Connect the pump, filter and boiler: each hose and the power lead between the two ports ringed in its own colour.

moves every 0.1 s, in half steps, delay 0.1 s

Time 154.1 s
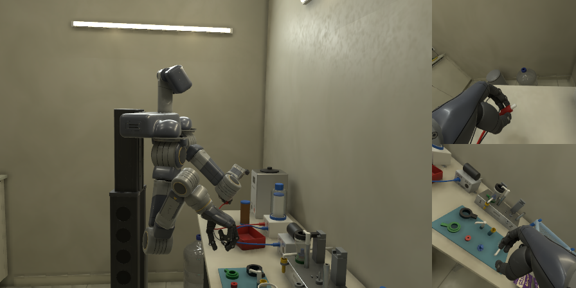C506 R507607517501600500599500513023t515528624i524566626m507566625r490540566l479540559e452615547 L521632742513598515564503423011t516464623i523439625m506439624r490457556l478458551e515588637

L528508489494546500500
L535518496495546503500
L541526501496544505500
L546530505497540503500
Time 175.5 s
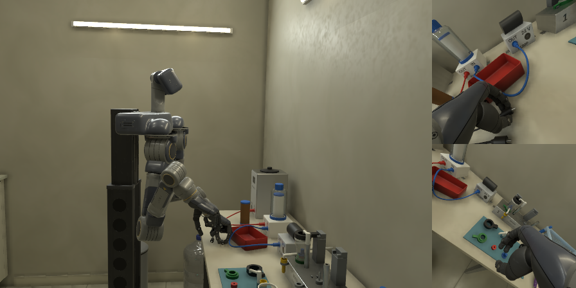C506 R495607547501600500599499513023t515528624i524566626m507566625r490540566l479540559e440615577 L512651642505599488402502481013t515470625i524442626m506441625r490460566l479461559e449614713

Lt502476492i497510496m499509496r500500497l501500498
Lt504469488i497514494m499514494l501500497
Lm499513494r500500497
Lt504471488r500500497l501499497
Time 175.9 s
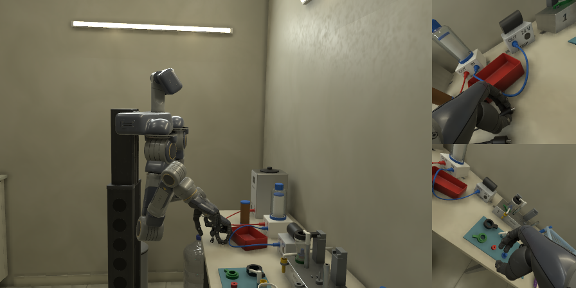C506 R495607547501600500599499513023t515528624i524566626m507566625r490540566l479540559e440615577 L512651642505599488402502481010t514467624i524443625m506441624r490460564l479461557e449614713

L497504503
L497498503r500500497l501499498
L496488505r500500497l500500498
L495474506
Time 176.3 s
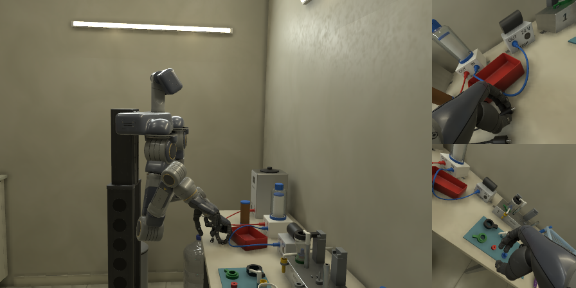C506 R495607547501600500599499513023t515528624i524566626m507566625r490540566l479540559e440615576 L512651643504599488402502481010t515467624i525443625m506441625r490460560l479460555e448614714

L492468509t504471488r500499497l500500498
L490470512
L491480508
L496492505r500499499l500499499
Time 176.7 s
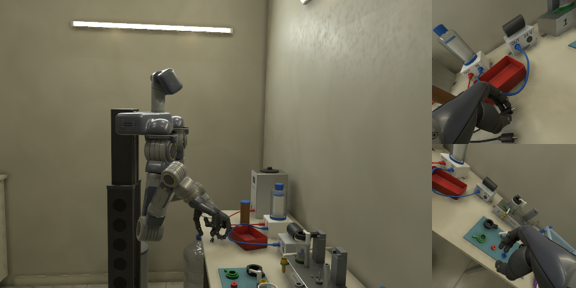C506 R495607547501600500599499513023t515528624i524566626m507566625r490540566l479540559e440615576 L510645644505599488402502481010t515467624i525443625m506441625r490459558l479460552e448614714

L499498502
hold
Lr499499499l500499499
L500488506
L504472514
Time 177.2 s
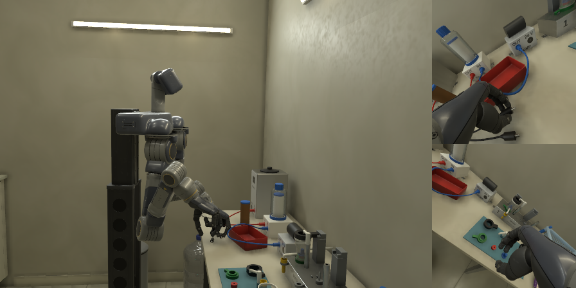C506 R495607547501600500599499513023t515528624i524566626m507566625r490540566l479540559e440615577 L510644644504599488402502481010t515467624i525443625m506441625r490458557l478459551e448614715

L508456531502496501500
L511448552503490503500
L512446571505484504500
L512452587506480502500e491494516
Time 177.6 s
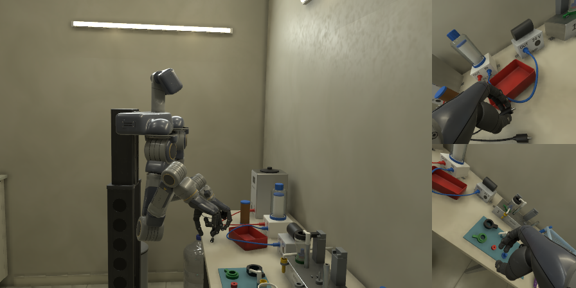C506 R495607547501600500599499513023t515528624i524566626m507566625r490540566l479540559e440615577 L512634653504599490403501476010t515467624i525443625m506441625r490458556l478458551e446613715

L510458596506478502500e490492523
L507464599506476502500e483492523
L506470600506474502500e480492517
L508474602506474502500e478492513
